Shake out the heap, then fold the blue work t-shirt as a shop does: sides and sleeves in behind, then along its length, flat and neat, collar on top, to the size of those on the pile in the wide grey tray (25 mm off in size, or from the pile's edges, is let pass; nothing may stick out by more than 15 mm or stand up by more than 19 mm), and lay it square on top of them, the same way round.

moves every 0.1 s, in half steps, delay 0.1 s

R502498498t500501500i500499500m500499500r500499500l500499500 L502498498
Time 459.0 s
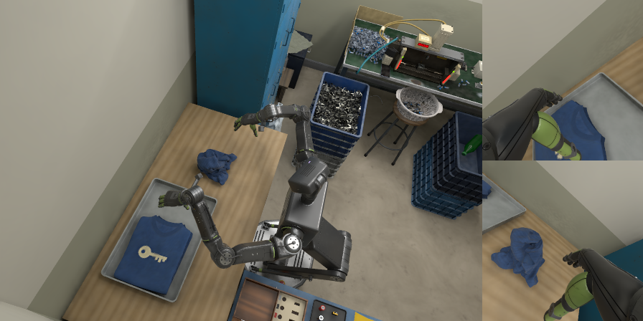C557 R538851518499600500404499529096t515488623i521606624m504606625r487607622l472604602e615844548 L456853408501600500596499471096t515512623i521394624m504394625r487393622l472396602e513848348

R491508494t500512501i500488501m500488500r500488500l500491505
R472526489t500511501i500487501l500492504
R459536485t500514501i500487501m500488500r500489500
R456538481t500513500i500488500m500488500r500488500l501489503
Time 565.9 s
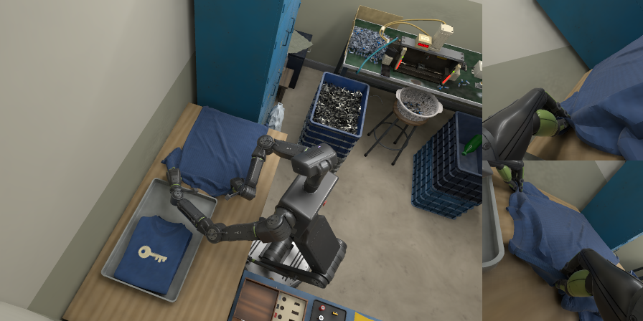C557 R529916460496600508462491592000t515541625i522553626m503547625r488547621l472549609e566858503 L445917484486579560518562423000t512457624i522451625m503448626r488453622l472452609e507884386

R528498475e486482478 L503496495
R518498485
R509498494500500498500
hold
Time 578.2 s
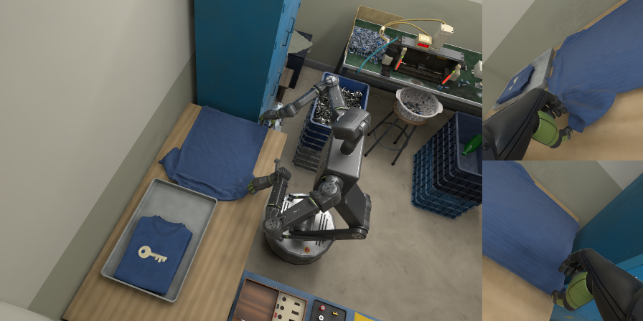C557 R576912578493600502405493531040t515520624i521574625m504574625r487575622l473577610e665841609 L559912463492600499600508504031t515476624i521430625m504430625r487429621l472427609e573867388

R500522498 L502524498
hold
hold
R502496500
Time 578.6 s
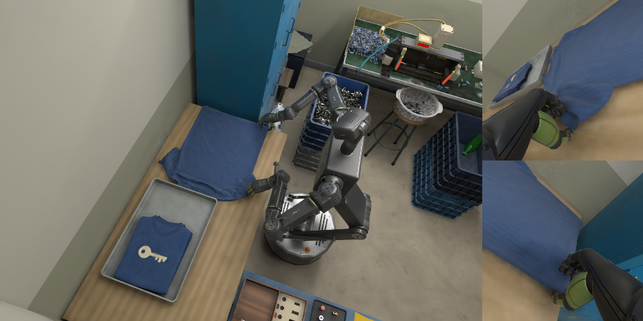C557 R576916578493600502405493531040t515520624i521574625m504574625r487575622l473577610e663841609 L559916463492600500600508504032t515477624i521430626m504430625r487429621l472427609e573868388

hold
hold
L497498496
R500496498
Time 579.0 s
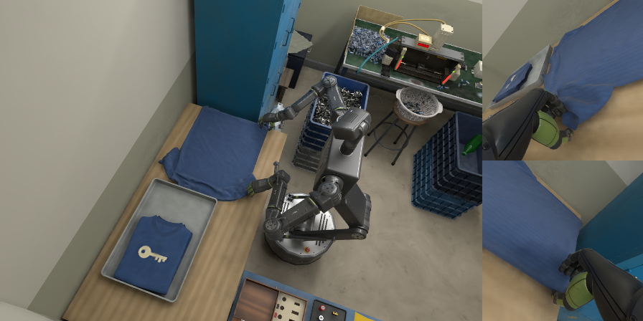C557 R576916578493600502405493531040t515520624i521574625m504574625r487575622l473577610e664841609 L558916462492600500600508504032t515477624i521430626m504430625r487429621l472427609e574868388

hold
hold
R500498500
hold
L500500498
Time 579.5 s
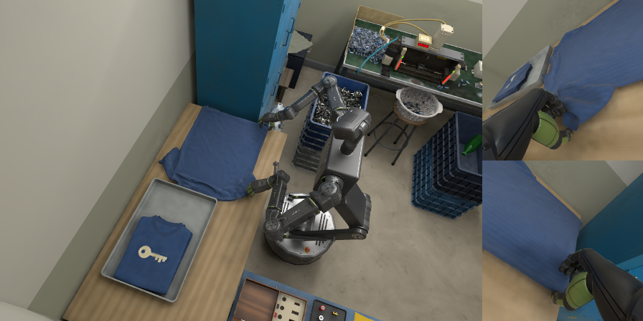C557 R576916578493600502405493531040t515520624i521574625m504574625r487575622l473577610e663841609 L558916462492600500600508504032t515477624i521430626m504430625r487429621l472427609e574868388

R502500498 L500502498
R502502498 L502504498
R502502498
R502502498 L502502498
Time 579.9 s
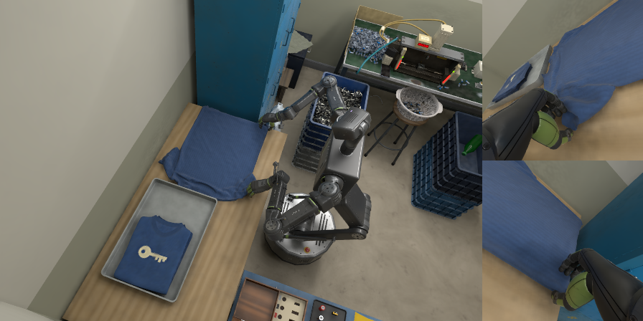C557 R576917578493600502405493531040t515520624i521574625m504574625r487575622l473577610e663842609 L558917462493600500600508504032t515477624i521430626m504430625r487429621l472427609e574868388

R500502500 L500504498
R500502500 L500504498
R502504498 L502502500
R502504498 L502502500
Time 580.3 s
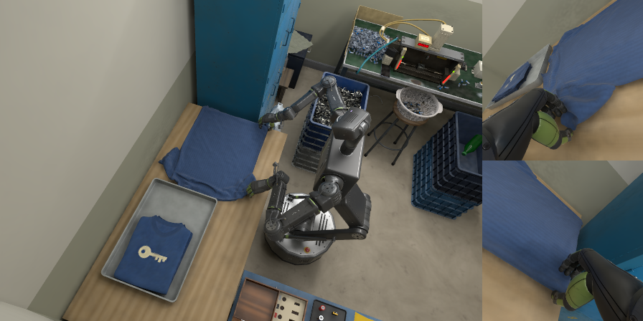C557 R576918578493600502405493530040t515520624i521574625m504574625r487575622l473577610e663842609 L558918462492600500600508504032t515477624i521430626m504430625r487429621l472427609e574869388

R502504498 L502504498
hold
L500500500
R502504500 L500500500
Rt501499500
hold
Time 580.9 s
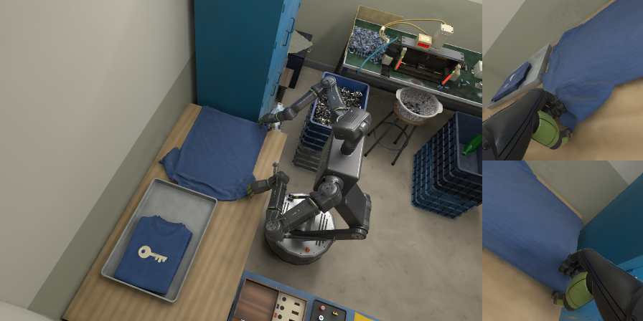C557 R576918578493600502405493530040t515520624i521574625m504574625r487575622l473577610e662842609 L558919462492600500600508504032t515477624i521430626m504430625r487429621l472427609e574869388

L500500498500500498500
R502502500499500496500 L500500498501500496500t501500500
R502502500499500492500 L500502498501500494500
R500502500499500492500t501499501 L498502500501500492500
R502502500499500494500 L500500500499500492500
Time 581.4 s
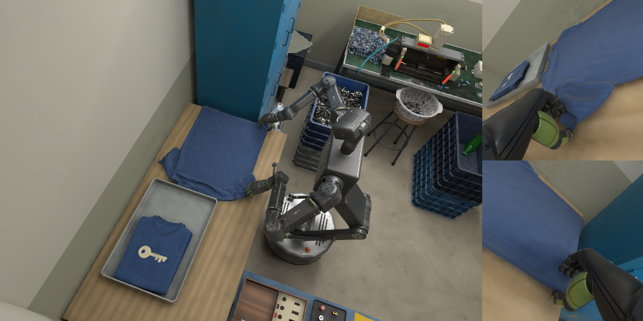C557 R576918578497600501405497530040t515520624i521574625m504575625r487575622l473577610e661841609 L558919462496600500600504504032t515476624i521430626m504430625r487429621l472427609e574868387

L500500498499500496500
R502502500500500498500t500503500i500499500r500494500l500494500 L502502498t500499500i500502500m500501500r500506500l500506500
R500502500t500511498i500494499m500497500 Lt500492498i500505499m500502499
R500504500t501521495i500489498m500494499 L502502500t501482496i500510498m500505499
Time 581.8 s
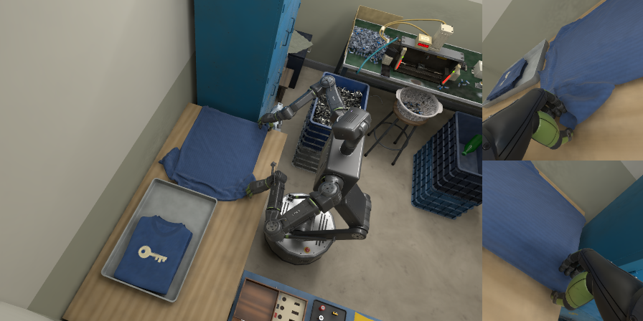C557 R575918578499600500405499530039t516520625i521574625m504574625r487572622l473574610e660841608 L558919462499600500600501504031t515476624i521430625m504430625r487432621l472430609e574868387

R498504500t502530490i499484496m500491498r500497500l500497500 Lt502473492i500515496m500508498r500502500l501502500
Rt503527490i499484496m500491498r500497500l500497500 L502502498t503474490i500515495m500508497r500502500l500502500
R500500500t502516494m500493499r500496500l500495500 L502502498t502483493i500511497m500507498r500504500l500504500
R500500500t501509497i500491498m500494499r500495500l500495500 Lt501489495m500505499r500505500l500505500
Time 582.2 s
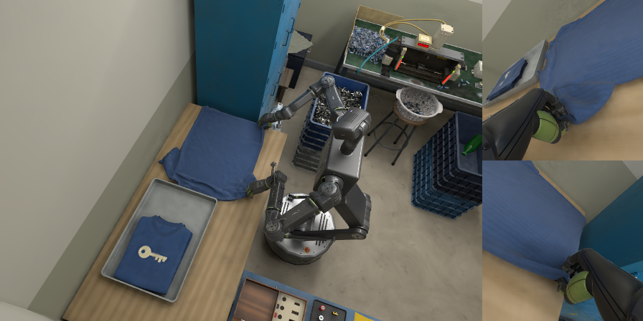C557 R575919579499600500405499530001t517547618i520561623m504564623r488567622l473569610e660841608 L558919462499600500600501504000t517455619i521441623m504438623r487436621l472434609e574868387

R498502500t501508497m500495500r500495500l500495500 Lt501490496
R496502501t501510495i500489497m500495499r500495500l500496500 L500502500t501486494i499512496m501505499r500504500l500504500
R496502501t501510496i500489497m500496500r500496500l500496500 Lt501487494
R496502501t501513494i500487496m500496499r500497500 Lt502484492i499514495m500506498r500503500l500502500
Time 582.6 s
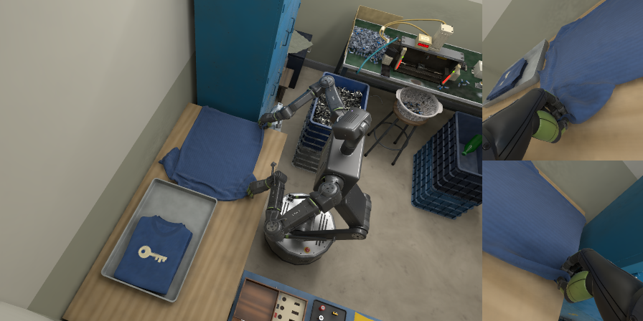C557 R574918579499600500405499530000t517547618i521560623m504560623r488561622l473563610e659841608 L558919462499600500600501504000t517455620i521441624m504441623r487442621l472440609e574868387

Rt501515493i499486496m501496499r500498500l500497500 Lt502483492m500506498l500502500
R496502501t501516492i499485495m501495498r500497500 Lt502482492i499515495m500506498
R496504501l500498500 Lt502482491m500506498r500501500
R496504501t502517492m500495499l500498500 Lt502481491i499516494m500507498r500501500l500501500
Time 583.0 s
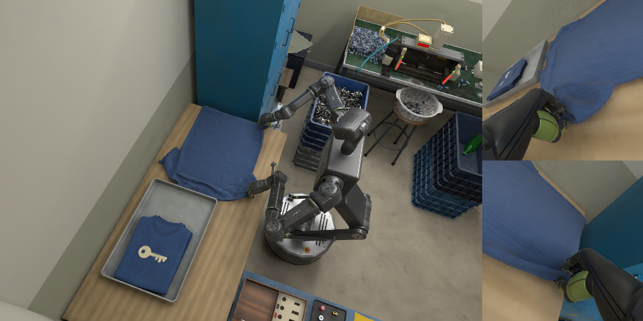C557 R573918579499600500405499530000t517546619i520559624m505558623r487558622l472560610e658841608 L558919462499600500600501504000t517455620i521441624m504441624r487444621l472442609e574868387

R496502501r500499500 L498504498i499517494r500502500l500502500
Rt502518491i499484494m500495498r500499500 Lt502480490m501507498
Ri499483494m500494498r500498500l500499500 L498502498t502479490i499518494m501506498r500502500
Rt502518491 Lm501506498l501502500
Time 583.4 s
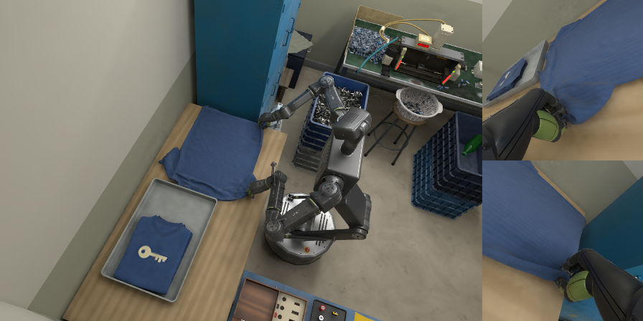C557 R573918579499600500405499530000t517547619i520560625m504558624r488556622l472558610e658841608 L558919462499600500600501504000t516455621i520442625m504445624r487446621l472444609e574868387

Rl500499500 Lt503478489i500518493r500502500
Rt502520490i500482493m500494497r500499500l500498500 Lt503477488i500519492m500507497r500502500l500502500
hold
Ll500501500
Rm501493497 L500502500t502476488r500501500
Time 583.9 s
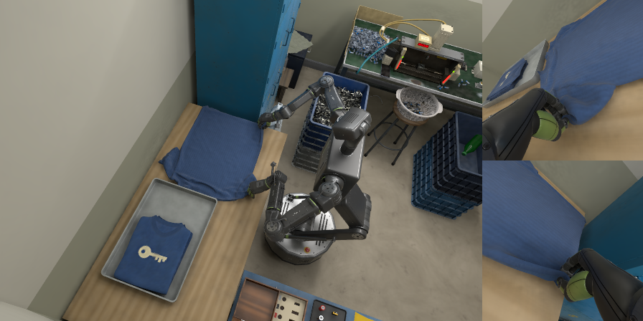C557 R572918579499600500405499530000t517547620i520560625m504557624r488554622l472556610e658841608 L558919462499600500600501504000t517455621i521442625m504447624r487448621l472446609e574868387

Li499520492l500501500
Lm501506498
hold
Lr500501500l500501500
L502502500t502479489m500507497
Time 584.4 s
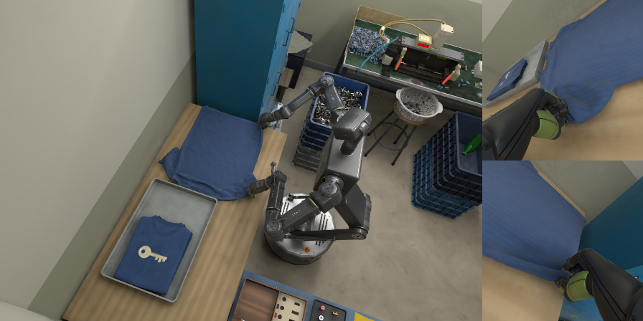C557 R572918579499600500405499530000t517547620i520560625m505557624r488554622l472556610e658841608 L557919462499600500600501504000t517452620i527445625m504447624r487450621l472448609e574868387

Lr500501500l500501500
Lr500501500
Lt502479489r500501500l500501500
R500500502 L506496499
R498496502500500498500 L510490500t503479488r500501500
R498490500r500499500 L512484500500500498500i492518492
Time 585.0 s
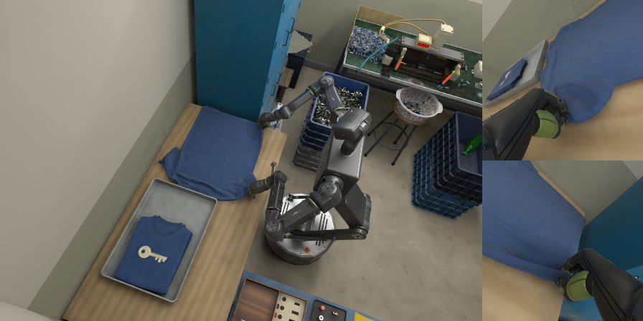C557 R572918579499600500405499530000t517547620i520560625m505557624r488554622l472556610e658841608 L558918462499600500600501504000t516451621i528444625m503448624r487451621l472449609e574868387

R498488500i500481493 L513480502t503479488
R500486500500500500500 L516480501i494519492
R500488500t502520490 L523480504500504500500i498521491
R500488498l500499500 L525480506500508500500
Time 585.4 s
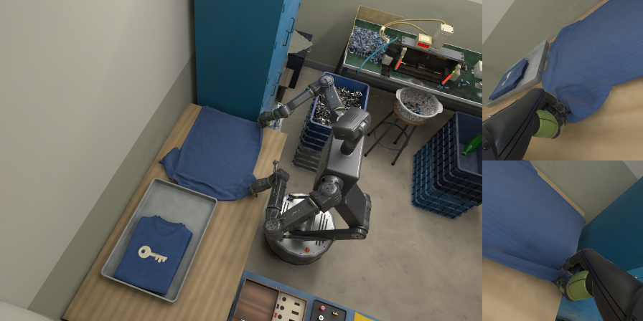C557 R572916580500600500405500530000t517547620i521560626m505557624r488554622l472556610e658840608 L562914463500600500600500503000t515450620i525443626m503447624r487451621l472449609e573868388

R500490498m500492497 L523480506500508500500m501508496l500501500
R500490498t502521489i499480492r500499500 L523480506500508500500t506479489i501522491
R500490498 L523480506500508500500
Ri498480492l500499500 L517486503500506500500
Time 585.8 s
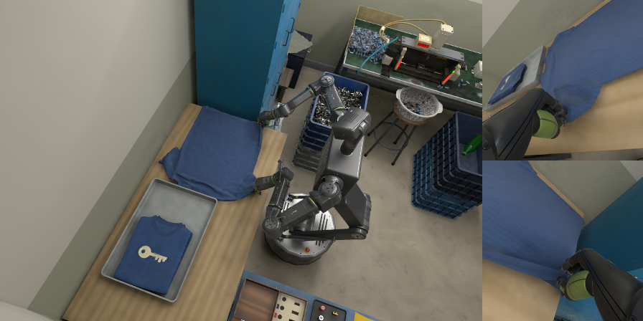C557 R571914580500600500405500530000t517548620i524559625m504557625r488553622l472555610e658839608 L567910465500600500600500497000t512450620i518442626m502447624r487451621l472450609e572867390

Rm500491496r500499500 L508494501
hold
hold
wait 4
R500496500 L500494498
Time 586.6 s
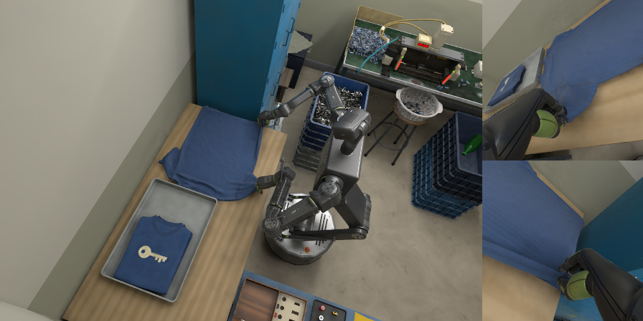C557 R571914580500600500405500530000t516548620i523558625m503557625r488552622l472554610e658839608 L568910465500600500600500496000t512450620i518442626m502447624r487451621l472450609e572867390

R498490500500500498500 L488472502502504500500
R498484500499500496500 L474448505502508498500
R498482500499500494500 L469438506500508498500t507479488e487456496
R496482501497500494500 L469438506500508498500
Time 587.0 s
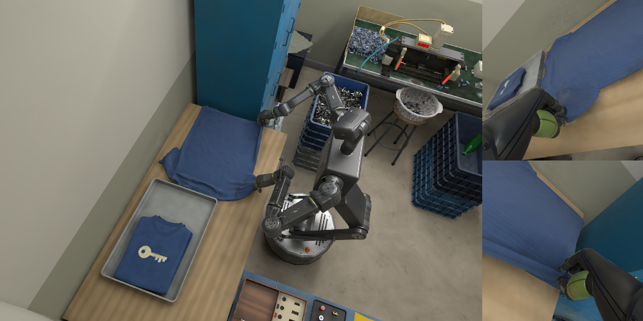C557 R571912580502600500405502530000t516548620i523558625m503557625r488552622l472554610e658838608 L564903466501600500600499492000t512450620i518442626m502447624r487451621l472450609e570861389

R492482503497500494500 L463440511500510500500
R487482504499500494500 L458442514500512500500
R485482505499500494500 L454444514502512498500
R485482505499500494500 L452446515502512498500
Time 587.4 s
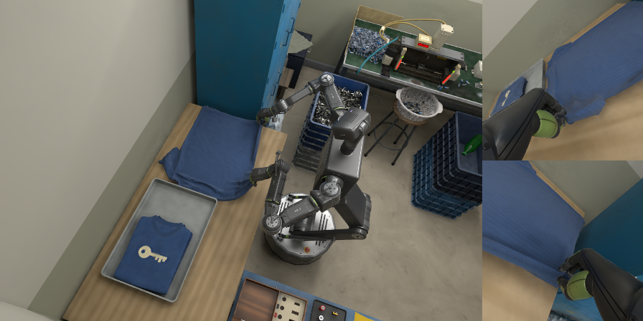C557 R569909581507600498405507530000t516548620i523558625m503557625r488552622l472554610e655836607 L555890469502600500599498485000t512450620i518442626m502447624r487451621l472450609e568854389

R484482503499500494500 L450452515500512500500
R485486505499500494500 L446460516500512500500
R483488505497500494500 L444462516500510500500
R483488505497500494500 L442464517500510500500e491478516
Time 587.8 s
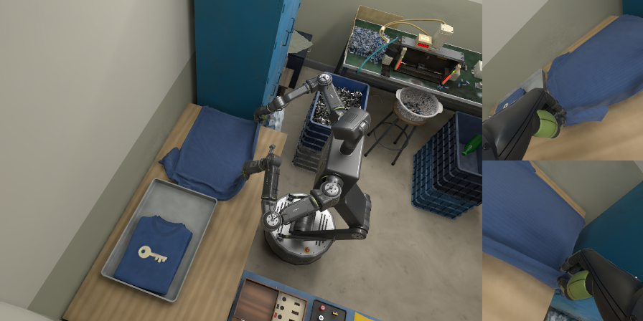C557 R565906582511599497405512530000t516548620i523558625m503557625r488552622l472554610e651835606 L543881472503600500597497476000t512450620i518442626m502447624r487451621l472450609e567850392

R481488506499500494500 L440472519500512500500
R481490506499500494500 L436480520500512500500
R481494506499500494500 L434486520500512500500
R481496506499500494500 L434488520500512500500
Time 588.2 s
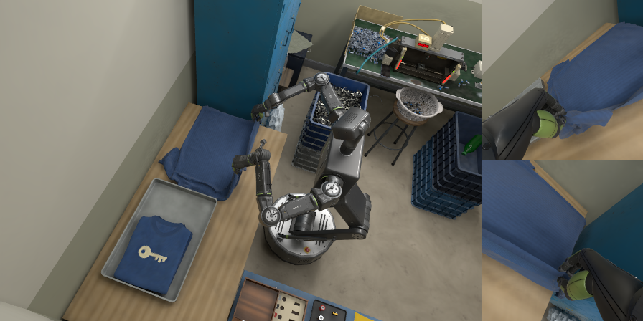C557 R561904583516599495406516530000t516548620i523558625m503557625r488552622l472554610e646833605 L529876477504600499595496468000t512450620i518442626m502447624r487451621l472450609e564847397

R481498506499500494500 L436498520500512500500
R481502506497500496500 L438510519500510500500
R480504504497500496500e472496489 L438518519500510500500
R483504505499500494500 L438520519500512500500
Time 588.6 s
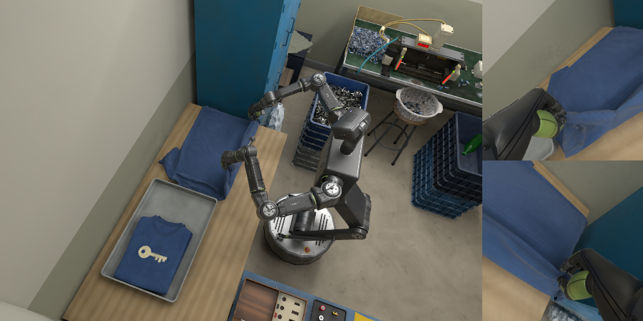C557 R556905585520598493407521529000t516548620i523558625m503557625r488552622l472554610e641833603 L515876481505600498592494460000t512450620i518442626m502447624r487451621l472450609e562847404

R483504505499500494500 L442526518500512500500
R484508503499500494500 L446532516500512500500
R484508503499500494500 L448536515500512500500
R485510505499500494500 L450536515500512500500
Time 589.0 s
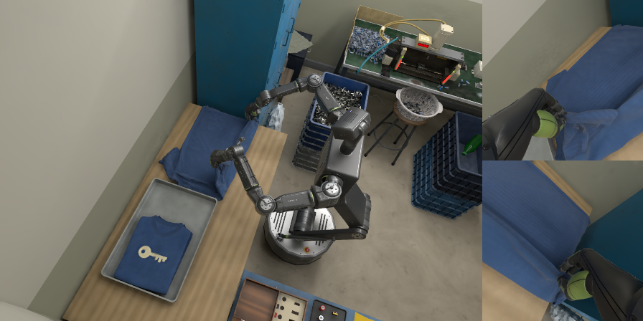C557 R552906586524597492408526529000t516548620i523558625m503557625r488552622l472554610e635834600 L502883485506600497587493452000t512450620i518442626m502447625r487451621l472450609e560849412

R487512504497500494500 L454542514500510500500m503508496
R488512502497500494500 L458546514500510500500
R488512502499500494500 L462550513500512500500
R488514502499500494500 L463548511500512500500
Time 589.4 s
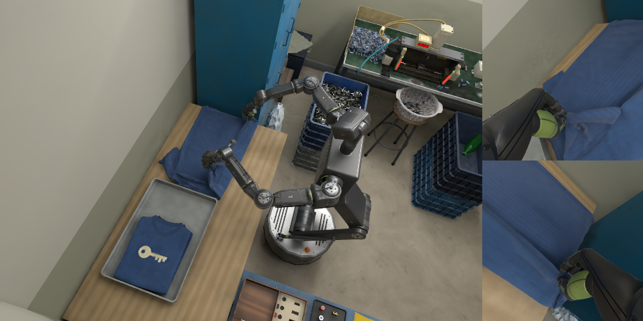C557 R549909587529595491409530529000t516548620i523558625m503557625r488552622l472554610e630836598 L492893489507600496583492445000t512450620i518442626m503446625r487451621l472450609e560852422

R490514502499500496500 L469548508500510500500
R494512501499500496500 L477544506500508502500
R496510501499500496500 L483542505500508502500
R496510499499500496500 L485538505500508500500
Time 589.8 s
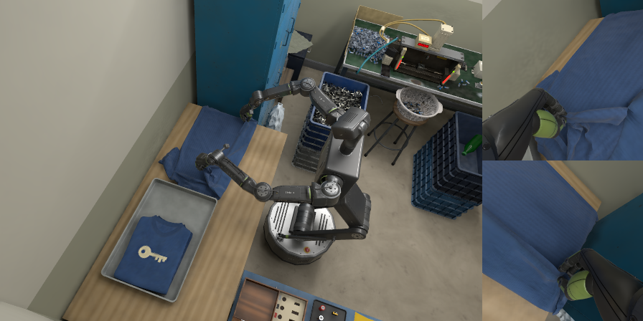C557 R547913588533594490410534528000t516548620i523558625m503557625r488552622l472554610e626838596 L485904491507600495579492439000t512450620i518442626m503446625r487451621l472450609e561855432

L492524501500506500500
hold
L503498495
R502496498
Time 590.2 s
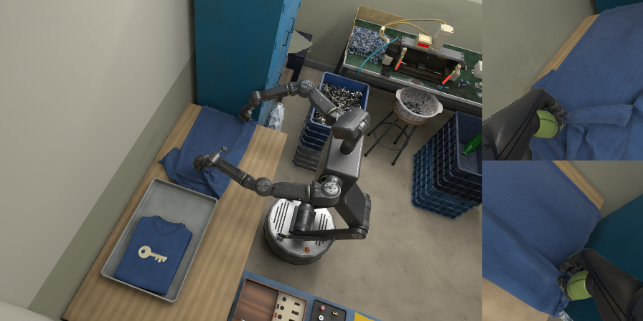C557 R546914588534593489411536528000t516548620i523558625m503557625r488552622l472554610e626838595 L483908491507600495576492436000t512450620i518442626m503446625r487451621l472450609e561855436

hold
hold
hold
L506498497
hold
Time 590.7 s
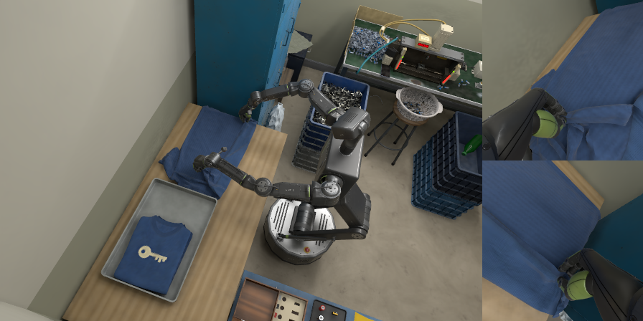C557 R546914588534593489411536528000t516548620i523558625m503557625r488552622l472554610e625839595 L483908491507600495576492436000t512450620i518442626m503446625r487451621l472450609e561855436

hold
hold
L523482492500498502500
R504496499 L542468484500494502500e494504422
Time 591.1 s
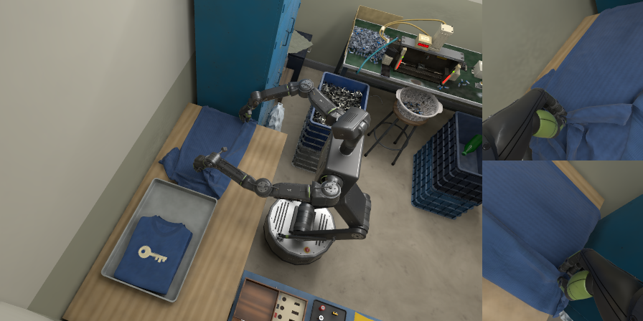C557 R546914588534593489411536528000t516548620i523558625m503557625r488552622l472554610e625839595 L485907491506600495577492437000t512450620i518442626m503446625r487451621l472450609e561856432

R504494497 L550464475502492502500e497498415
R504492497500500500500 L553462476502494502500
L553462478502494502500
R504496499 L553464480500492502500
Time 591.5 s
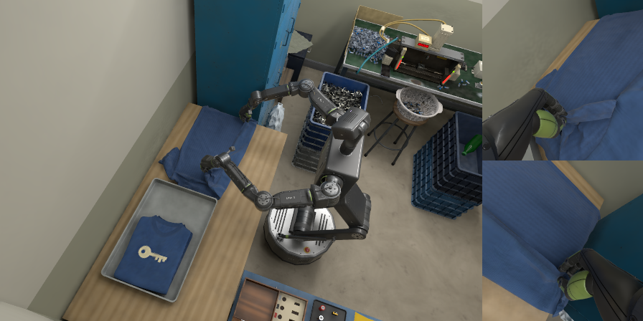C557 R547914588534593489411536528000t516548620i523558625m503557625r488552622l472554610e626838595 L496900486504600497580494441000t512450620i518442626m503446625r487451621l472450609e561856414

R504494499 L555464480500490500500
R504492499 L557466480500488500500
R504492497 L559466479500486500500
R504492497 L559466479500484498500
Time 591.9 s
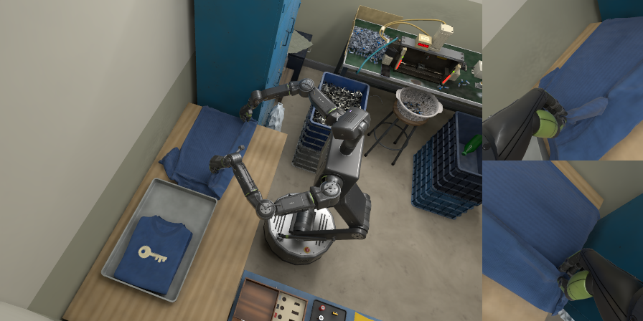C557 R547913588534593489411536528000t516548620i523558625m503557625r488552622l472554610e626838595 L508893482504600497586495448000t512450620i518442626m503446625r487451621l472450609e563855404

R504492497 L559466479500484498500
R504492499 L559468479500484500500e507486470
R504492499 L559478479500486500500e507488472
R506494497 L559488479500486498500e508496476
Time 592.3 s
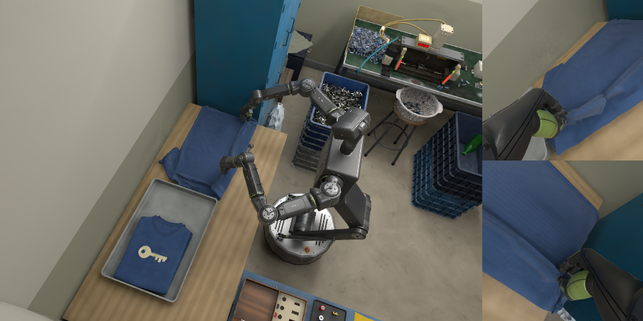C557 R548912588534593489411536528000t516548620i523558625m503557625r488552622l472554610e627837596 L520886478504600498591496459000t513450620i518442626m503446625r487451621l472450609e565852397

R506494497 L560494481500484498500e507498481
R506494497 L560494481500484498500
R506492497 L559494479500486498500
R506492497 L560494481500486500500
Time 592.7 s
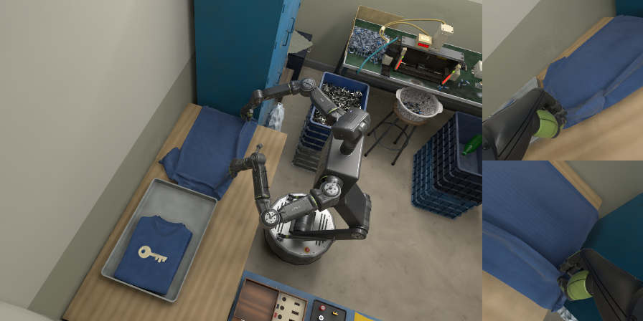C557 R548911587534593489411536528000t516548620i523558625m503557625r488552622l472554610e628837596 L531886475505600498595495468000t513450620i518442626m503446625r487451621l472450609e566852394

R506494497 L561502479500484500500
R506494497 L565512478500482498500
R508492499 L567516478500482498500
R508492499 L563514478500484500500
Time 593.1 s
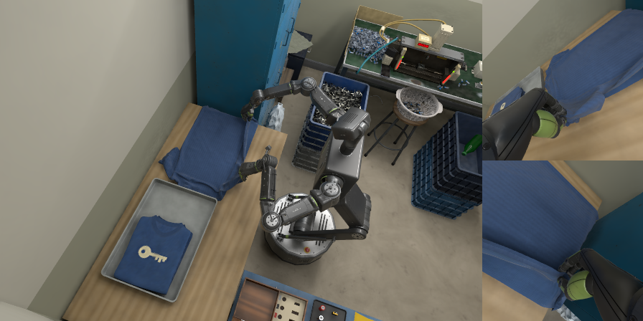C557 R549910587534593489411536528000t516548620i523558625m503557625r488552622l472554610e629836597 L547887470505600499598495482000t513450621i518442626m503446625r487451621l472450609e568854390

R504496499 L517504493500496500500
R498498498 L462490513500510498500
R494500499 L429482523500518498500e492486514
R494500501 L423480524500520500500e491480516
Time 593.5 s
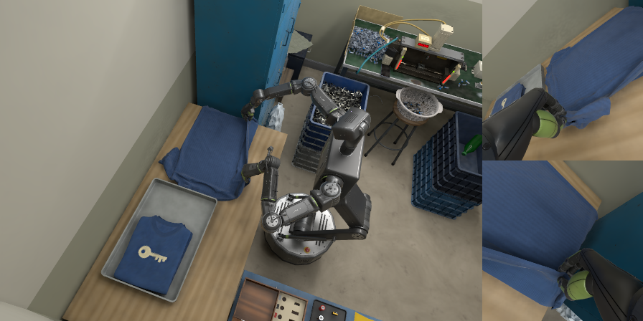C557 R549910587534593489411536528000t516548620i523558625m503557625r488552622l472554610e628836597 L542887471506600499597494478000t513450621i518442626m503446625r487451621l472450609e567853391

R496500503 L427484523500522502500
R496502501 L431490523500520502500
R494502501 L431494523500520502500
R492502501 L429494523500520502500
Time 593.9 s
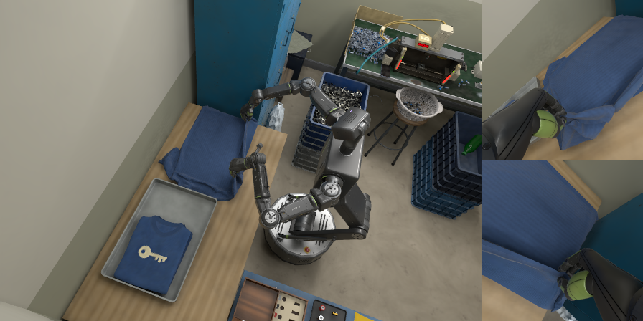C557 R548910588534593489411536528000t516548620i523558625m503557625r488552622l472554610e627837596 L526885476505600498593494464000t512451621i518442626m503446625r487451621l472450609e565851395

R492504501 L431504521500518502500
R492504501 L435516522502518500500
R492504501 L437524522502518500500
R492504501 L438524519500516502500
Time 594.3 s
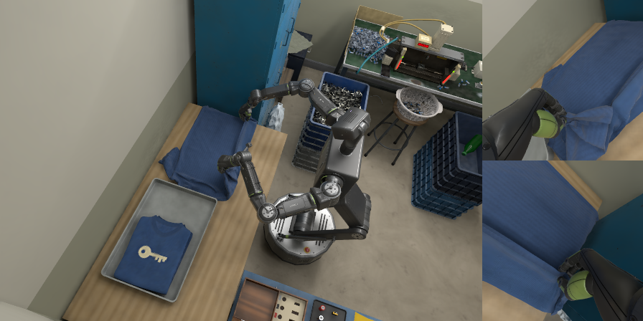C557 R545912588534593489411536528000t516548620i523558625m503557625r488552622l472554610e625838594 L511888481506600497587494451000t512450620i518442626m503446625r487451621l472450609e563853403

R492504501 L442530518500516502500
R494504501 L446538518500516502500
R494504501 L446544518500514502500
R492504501 L448546515500514502500
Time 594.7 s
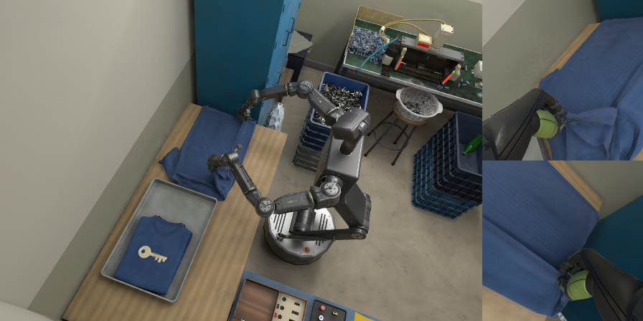C557 R544913589534593489411536528000t516548620i523558625m503557625r488552622l472554610e623839593 L498896485505600496581494442000t512450620i518442626m503446625r487451621l472450609e561855412

R492502501 L454544514502514502500
R494502501 L460544513502512502500
R496504501 L465544510500510502500
R496504501 L467542510500510502500
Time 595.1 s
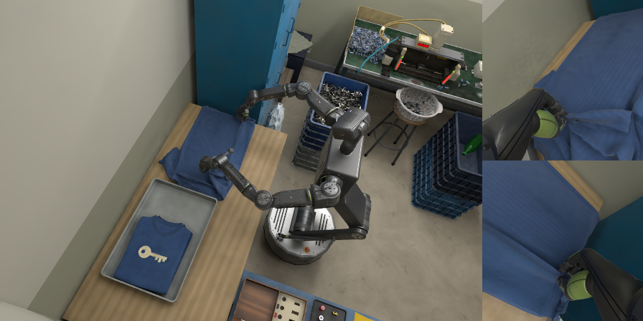C557 R542915590534593489411536528000t516548620i523558625m503557625r488552622l472554610e621840592 L489906488504600496575494435000t512450620i518442626m503446625r487451621l472450609e561858423

L477526508
R500498500 L492508503500502500500
hold
hold
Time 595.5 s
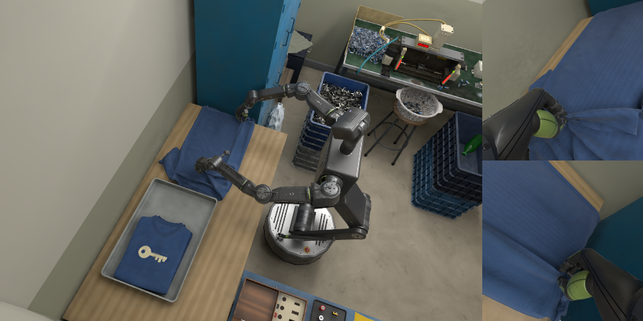C557 R541915590534593489411536528000t516548620i523558625m503557625r488552622l472554610e621841591 L485910490504600496574494432000t512450620i518442626m503446625r487451621l472450609e561859429

L503498495500500502500
hold
L502498498
hold
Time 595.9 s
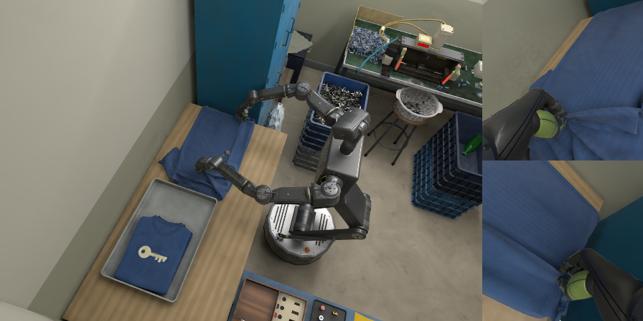C557 R541915590534593489411536528000t516548620i523558625m503557625r488552622l472554610e621841591 L485910489504600496574495433000t512450620i518442626m503446625r487451621l472450609e561859428

hold
hold
R500498498 L494502499505500505500
R498498498 L486506499510500510500
R498500498 L481510495510500512500
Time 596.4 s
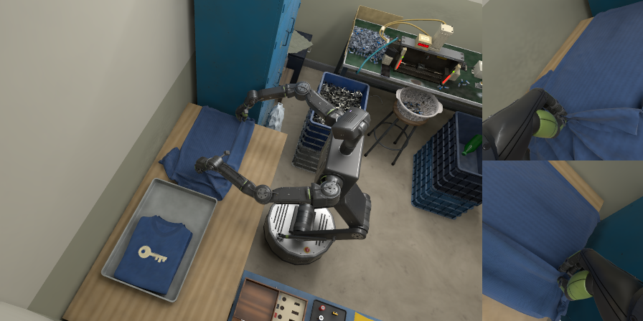C557 R541915590534593489411536528000t516548620i523558625m503557625r488552622l472554610e620841591 L484911490501600499574498433000t512450620i518442626m503446625r487451621l472450609e561860428

R498500498 L481510497510500512500
R498500500 L481508497510500512500
R498498500 L484508499510500510500
R498498498 L486508499510500510500
